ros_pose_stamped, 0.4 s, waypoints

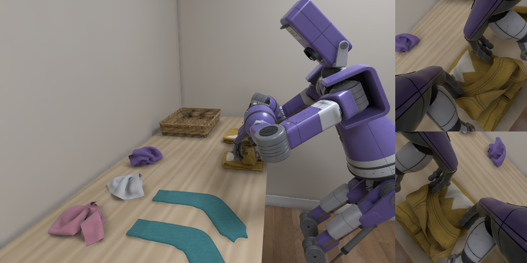R 400 -67 868, -29 -9 -95, 91 30 -30, 60, tips 15 9 124, 21 84 125, 4 84 126, -13 84 122. L 399 65 868, -29 9 -95, -90 29 31, 61, tips 15 -9 124, 21 -85 126, 4 -84 125, -13 -85 122. Base. Camera 308 1155 1333, 27 -91 -30, -96 -28 -3
right_pose: {position: {x: 0.4001, y: -0.0669, z: 0.8677}, orientation: {x: -0.580, y: -0.800, z: 0.123, w: 0.094}}
right_gripper: {position: 0.0601}
right_thumb: {thumb_x: 0.0149, thumb_y: 0.0093, thumb_z: 0.1242}
right_index: {index_x: 0.0208, index_y: 0.0844, index_z: 0.1253}
right_middle: {middle_x: 0.0044, middle_y: 0.0843, middle_z: 0.1256}
right_ring: {ring_x: -0.0126, ring_y: 0.0844, ring_z: 0.1218}
left_pose: {position: {x: 0.3994, y: 0.0650, z: 0.8675}, orientation: {x: 0.581, y: -0.799, z: -0.125, w: 0.093}}
left_gripper: {position: 0.0606}
left_thumb: {thumb_x: 0.0148, thumb_y: -0.0089, thumb_z: 0.1244}
left_index: {index_x: 0.0212, index_y: -0.0845, index_z: 0.1256}
left_middle: {middle_x: 0.0037, middle_y: -0.0843, middle_z: 0.1254}
left_ring: {ring_x: -0.0128, ring_y: -0.0848, ring_z: 0.1219}
base: {forward: 0.0000, left: 0.0000, turn_left: 0.000}

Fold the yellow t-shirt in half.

right_pose: {position: {x: 0.4047, y: -0.0660, z: 0.8670}, orientation: {x: -0.580, y: -0.800, z: 0.123, w: 0.093}}
right_thumb: {thumb_x: 0.0149, thumb_y: 0.0094, thumb_z: 0.1242}
right_index: {index_x: 0.0209, index_y: 0.0851, index_z: 0.1253}
right_middle: {middle_x: 0.0044, middle_y: 0.0845, middle_z: 0.1257}
right_ring: {ring_x: -0.0127, ring_y: 0.0845, ring_z: 0.1218}
left_pose: {position: {x: 0.4098, y: 0.0630, z: 0.8686}, orientation: {x: 0.581, y: -0.799, z: -0.125, w: 0.093}}
left_gripper: {position: 0.0603}
left_thumb: {thumb_x: 0.0148, thumb_y: -0.0090, thumb_z: 0.1244}
left_index: {index_x: 0.0213, index_y: -0.0847, index_z: 0.1256}
left_middle: {middle_x: 0.0036, middle_y: -0.0842, middle_z: 0.1256}
left_ring: {ring_x: -0.0128, ring_y: -0.0851, ring_z: 0.1219}
base: {forward: 0.0001, left: 0.0000, turn_left: 0.000}
